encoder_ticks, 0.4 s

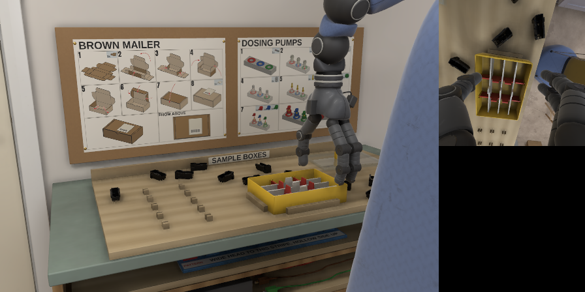R joints 138 35 -124 131 -62 26 0, 566 -152 92, 0 1 -100, -100 -3 0, 118, tips 0 -73 177, 15 68 178, -15 67 178. Torso joints 483. Base. Camera -125 426 364, 88 -41 -25, -42 -91 -1
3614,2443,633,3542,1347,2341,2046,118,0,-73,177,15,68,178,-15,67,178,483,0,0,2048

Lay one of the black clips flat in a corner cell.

3627,2513,631,3582,1305,2335,1933,90,0,-61,177,15,49,178,-15,49,178,482,0,0,2048
